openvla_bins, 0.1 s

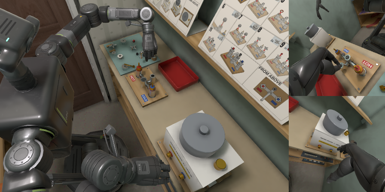R 8 246 556, 2 57 82, 99 -15 8, 96, tips 15 -12 123, 21 106 124, 4 106 125, -13 107 122, -28 104 102. L 14 -210 949, 3 63 78, -8 -78 63, 0, tips 15 -41 124, 16 -53 125, 7 -44 67, -10 -41 60, -21 -40 54. Base. Camera 834, -2 -57 -82

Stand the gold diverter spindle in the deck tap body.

128 128 128 128 128 128 255 128 128 128 128 128 128 128 128 128 128 128 128 128 128 128 123 126 132 128 133 125 3 128 134 129 127 122 128 128 128 130 128 130 129 128 129 130 128 128 128
